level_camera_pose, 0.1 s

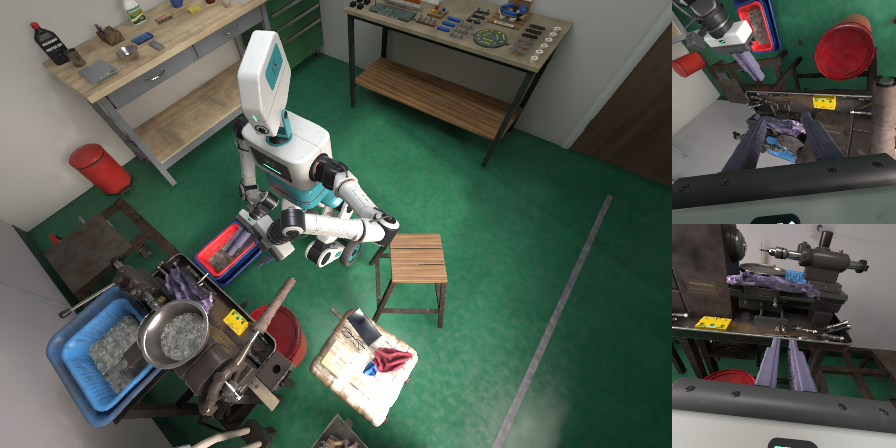R -510 1059 535, -64 34 -68, -73 0 68, 14. L -329 857 416, -64 77 2, 58 50 -65, 60. Base. Camera 1175, -6 85 52, 100 7 0
R372765384436534432427500568014 L418714354436577502558550435060 B500500500

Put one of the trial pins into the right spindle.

R373764384436534431427500568014 B508499498
